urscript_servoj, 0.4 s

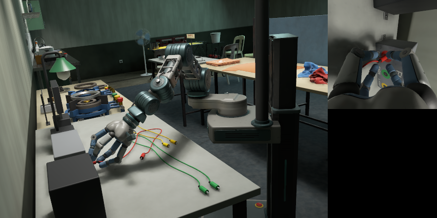R joints 12 -90 48 79 33 8 69, 526 525 64, 64 45 -62, 76 -33 56, 37, tips 0 -29 158, 27 0 158, 0 27 157, -28 0 158. Torso joints 541. Base. Camera 61 1387 502, 23 -93 -29, -97 -21 -10
servoj([0.2130, -1.5733, 0.8391, 1.3744, 0.5719, 0.1463, 1.2076])
rq_move(196)
set_thumb([0.000, -0.029, 0.158])
set_index([0.027, 0.000, 0.158])
set_middle([0.000, 0.027, 0.157])
set_ring([-0.028, 0.000, 0.158])
set_torso([0.541])
set_base([0.000, 0.000, 0.0000])

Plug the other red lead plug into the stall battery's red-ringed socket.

servoj([0.2366, -1.6044, 0.8327, 1.3676, 0.5784, 0.1591, 1.2046])
set_thumb([0.000, -0.028, 0.158])
set_index([0.028, 0.000, 0.158])
set_ring([-0.029, 0.000, 0.158])
set_torso([0.540])
set_base([0.000, 0.000, -0.0003])
